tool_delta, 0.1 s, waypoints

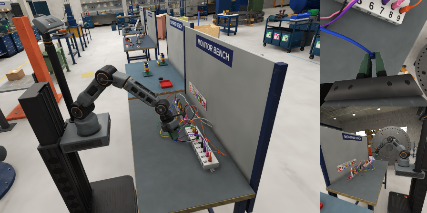R 25 691 879, 29 94 -17, 56 -32 -76, 13. Base. Camera 853, -4 49 87, 100 8 0

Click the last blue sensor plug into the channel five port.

R557509504501521515487 B500500500
